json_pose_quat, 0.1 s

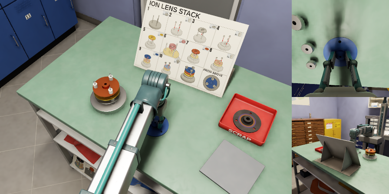R 721 159 21, 0 0 -100, 14 -99 0, 29. Camera 273 -124 845, 50 36 -78, 55 -83 -3
{"arm": {"position": [0.721, 0.159, 0.021], "rotation": [0.001, 0.998, 0.070, 0.000], "gripper": 0.029}}

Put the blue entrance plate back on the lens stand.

{"arm": {"position": [0.721, 0.159, 0.025], "gripper": 0.000}}
